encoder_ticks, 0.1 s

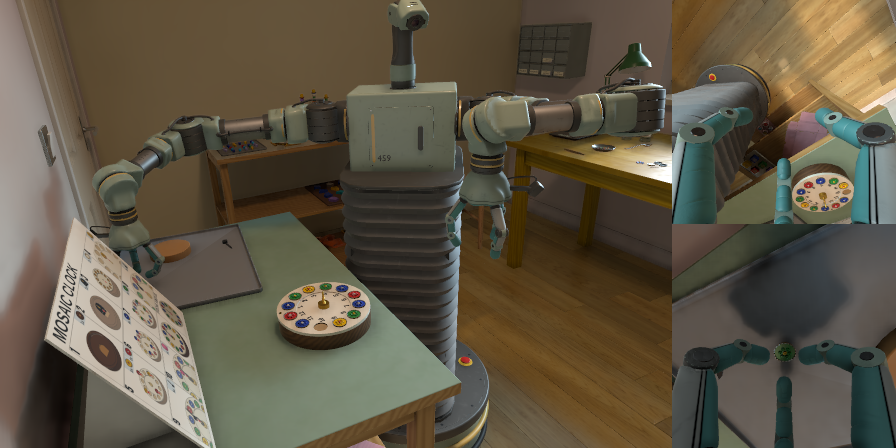R joints 88 77 -99 75 -116 95 -10, 426 -610 827, 0 0 -100, -93 36 0, 35, tips 0 -26 133, 22 13 133, -22 13 133. L joints 103 45 -95 122 -114 108 68, 410 187 947, 0 0 -100, 90 44 0, 80, tips 0 48 147, 42 -24 147, -41 -24 146. Torso joints 298. Base. Camera 1308 112 1368, -89 -22 -39, -21 97 -6
3052,2925,924,2897,724,3131,1934,35,0,-26,133,22,13,133,-22,13,133,3223,2559,971,3436,751,3275,2826,80,0,48,147,42,-24,147,-41,-24,146,298,0,0,2048

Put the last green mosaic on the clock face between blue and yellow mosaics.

3047,2926,924,2898,727,3125,1938,36,0,-25,133,22,13,133,-22,13,133,3223,2559,971,3436,751,3275,2826,80,0,48,146,41,-24,147,-41,-23,146,298,0,0,2048
